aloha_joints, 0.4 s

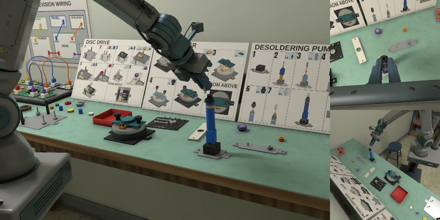R joints 53 18 -26 112 67 37 88, 291 -510 225, 54 -37 -76, -58 -82 0, 11. Torso joints 532. Base. Camera -769 -611 518, 93 19 -32, 18 -98 -8
[0.925, 0.319, -0.462, 1.960, 1.161, 0.643, 1.542, 0.10, 0.532, 0.000, 0.000, 0.000]

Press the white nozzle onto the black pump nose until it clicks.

[0.916, 0.339, -0.456, 1.938, 1.165, 0.637, 1.556, 0.00, 0.532, 0.000, 0.000, 0.000]
